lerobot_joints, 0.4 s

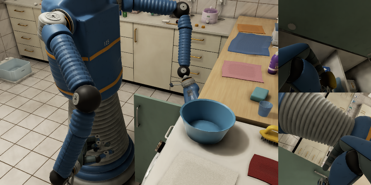R joints 71 31 -14 83 -115 100 -105, 327 -356 659, 64 75 -14, -76 65 0, 14, tips 27 48 198, 28 104 200, 11 71 119, -18 65 106. L joints 85 30 42 93 -17 24 -107, 702 163 627, 51 17 -84, -30 96 1, 16, tips 26 -44 199, 28 -102 201, 11 -70 118, -18 -65 105. Torso joints 270. Camera 912 -1199 1669, -36 76 -54, 90 43 0
{"right_j1.pos": 70.7, "right_j2.pos": 31.1, "right_j3.pos": -13.8, "right_j4.pos": 83.4, "right_j5.pos": -115.0, "right_j6.pos": 100.2, "right_j7.pos": -104.8, "right_grip.pos": 9, "right_thumb_x.pos": 26.7, "right_thumb_y.pos": 47.5, "right_thumb_z.pos": 197.9, "right_index_x.pos": 28.3, "right_index_y.pos": 104.2, "right_index_z.pos": 200.4, "right_middle_x.pos": 11.2, "right_middle_y.pos": 70.6, "right_middle_z.pos": 119.5, "right_ring_x.pos": -18.2, "right_ring_y.pos": 64.9, "right_ring_z.pos": 106.3, "left_j1.pos": 84.8, "left_j2.pos": 30.1, "left_j3.pos": 41.8, "left_j4.pos": 93.1, "left_j5.pos": -16.5, "left_j6.pos": 23.9, "left_j7.pos": -107.2, "left_grip.pos": 10, "left_thumb_x.pos": 25.8, "left_thumb_y.pos": -43.9, "left_thumb_z.pos": 198.7, "left_index_x.pos": 28.1, "left_index_y.pos": -101.9, "left_index_z.pos": 201.2, "left_middle_x.pos": 10.7, "left_middle_y.pos": -69.7, "left_middle_z.pos": 118.3, "left_ring_x.pos": -18.3, "left_ring_y.pos": -64.8, "left_ring_z.pos": 104.7, "t1.pos": 269.6}

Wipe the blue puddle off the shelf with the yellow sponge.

{"right_j1.pos": 70.6, "right_j2.pos": 31.1, "right_j3.pos": -13.8, "right_j4.pos": 83.3, "right_j5.pos": -115.1, "right_j6.pos": 100.3, "right_j7.pos": -104.8, "right_grip.pos": 9, "right_thumb_x.pos": 26.7, "right_thumb_y.pos": 47.9, "right_thumb_z.pos": 197.4, "right_index_x.pos": 28.1, "right_index_y.pos": 104.1, "right_index_z.pos": 200.3, "right_middle_x.pos": 11.1, "right_middle_y.pos": 71.0, "right_middle_z.pos": 119.1, "right_ring_x.pos": -18.2, "right_ring_y.pos": 64.9, "right_ring_z.pos": 106.4, "left_j1.pos": 73.0, "left_j2.pos": 21.8, "left_j3.pos": 49.7, "left_j4.pos": 71.6, "left_j5.pos": -22.3, "left_j6.pos": 15.9, "left_j7.pos": -103.1, "left_grip.pos": 0, "left_thumb_x.pos": 26.1, "left_thumb_y.pos": -49.1, "left_thumb_z.pos": 197.7, "left_index_x.pos": 29.2, "left_index_y.pos": -95.5, "left_index_z.pos": 199.8, "left_middle_x.pos": 10.6, "left_middle_y.pos": -69.8, "left_middle_z.pos": 118.1, "left_ring_x.pos": -18.3, "left_ring_y.pos": -64.8, "left_ring_z.pos": 104.8, "t1.pos": 269.9}
